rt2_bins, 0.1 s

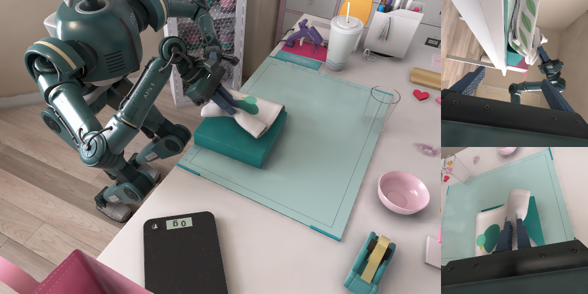R 560 -122 944, 70 15 -70, 5 -99 -16, 10. L 397 95 829, 50 -87 0, -1 -1 100, 110. Camera 839 -754 1551, -30 60 -74, 89 45 1

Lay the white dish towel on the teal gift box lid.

0 128 119 119 122 128 126 242 128 128 128 128 128 128 0
